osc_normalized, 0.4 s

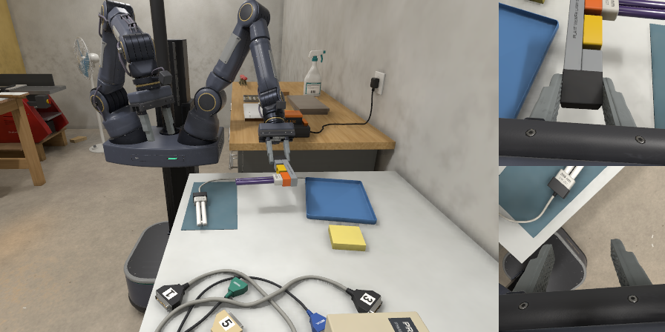R 467 121 214, 8 17 -98, 83 -55 -3, 60. L 395 457 111, 74 9 -67, 13 -99 0, 39. Camera 1281 384 479, -91 -2 -40, -2 100 1

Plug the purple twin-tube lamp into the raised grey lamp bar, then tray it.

[0.000, 0.000, 0.000, 0.000, 0.000, 0.000, -0.10, -0.031, 0.218, -0.025, -0.005, -0.001, 0.429, 1.00]
